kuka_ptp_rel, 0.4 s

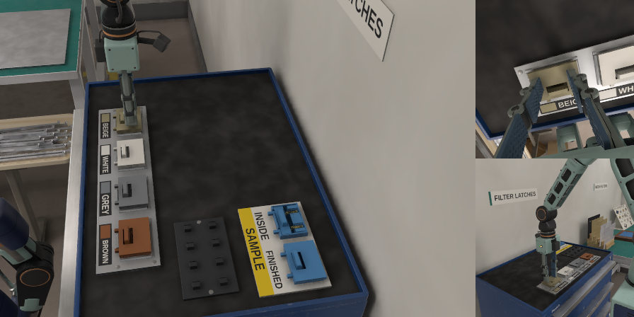R joints -31 19 -21 124 11 39 2, 408 81 46, -1 0 -100, 0 -100 0, 41. Torso joints 433. Camera 454 -837 716, 15 73 -67, 98 -18 2

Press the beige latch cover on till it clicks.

PTP_REL {A1 0.14, A2 0.34, A3 0.12, A4 0.10, A5 0.21, A6 -0.41, A7 -0.15}
GRIP(0.0)
